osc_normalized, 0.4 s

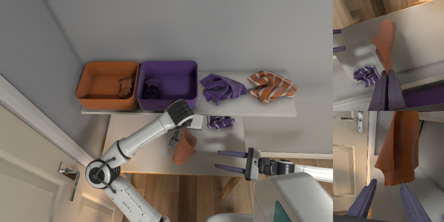R 398 72 938, 23 92 -31, 97 -24 0, 52. L 464 224 1123, 31 -2 -95, 13 99 2, 3. Base. Camera 61 202 1923, 51 11 -86, 6 -99 -8

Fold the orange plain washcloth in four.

[0.000, 0.000, 0.000, 0.000, 0.000, 0.000, 0.19, 0.000, 0.000, 0.000, 0.000, 0.000, 0.000, 0.92, 0.000, 0.000, 0.000]
